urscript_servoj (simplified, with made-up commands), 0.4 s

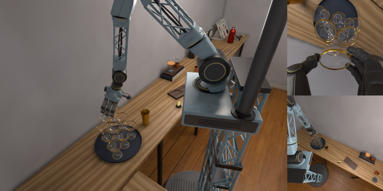R joints -5 39 -6 131 -19 -10 -69, 626 -1 343, 34 0 -94, 1 100 0, 89, tips 0 -58 176, 30 45 178, 0 55 178, -30 47 178. Torso joints 924. Camera 172 817 1072, 22 -79 -58, -97 -24 -5
servoj([-0.0903, 0.6749, -0.1034, 2.2839, -0.3385, -0.1699, -1.1999])
rq_move(106)
set_thumb([0.000, -0.058, 0.176])
set_index([0.030, 0.045, 0.178])
set_middle([0.000, 0.055, 0.178])
set_ring([-0.030, 0.047, 0.178])
set_torso([0.924])

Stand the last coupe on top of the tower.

servoj([-0.0907, 0.6787, -0.1036, 2.2822, -0.3386, -0.1701, -1.1997])
rq_move(93)
set_thumb([0.000, -0.063, 0.176])
set_index([0.030, 0.052, 0.178])
set_middle([0.000, 0.060, 0.178])
set_ring([-0.030, 0.053, 0.178])
